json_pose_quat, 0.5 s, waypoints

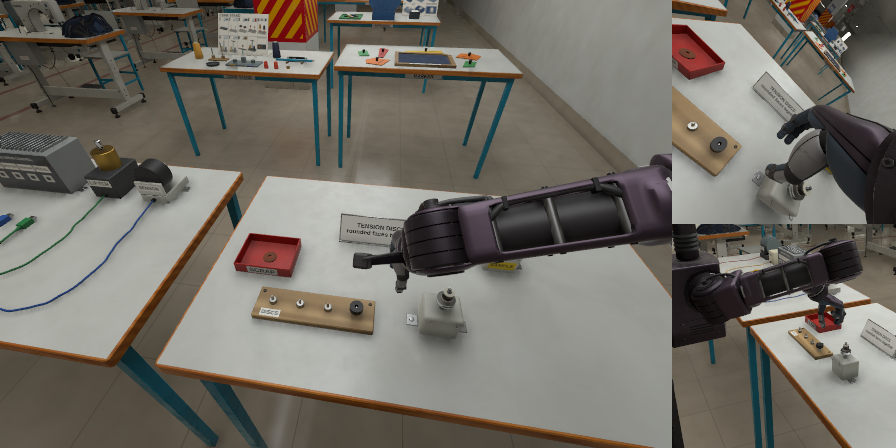R 459 -70 142, 0 -1 -100, 100 0 0, 37, tips 12 15 104, 20 64 106, 5 64 105, -9 34 55, -18 33 50. Base. Camera 134 6 539, 74 7 -67, 9 -100 0
{"arm": {"position": [0.459, -0.070, 0.142], "rotation": [0.002, 0.709, 0.705, -0.003], "gripper": 0.037, "thumb": [0.012, 0.015, 0.104], "index": [0.020, 0.064, 0.106], "middle": [0.005, 0.064, 0.105], "ring": [-0.009, 0.034, 0.055], "little": [-0.018, 0.033, 0.050]}, "base": [0.000, 0.000, 0.000]}

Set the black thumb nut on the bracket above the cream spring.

{"arm": {"position": [0.459, -0.007, 0.074], "rotation": [-0.001, 0.706, 0.708, 0.000], "thumb": [0.013, 0.014, 0.105], "middle": [0.005, 0.065, 0.105]}}
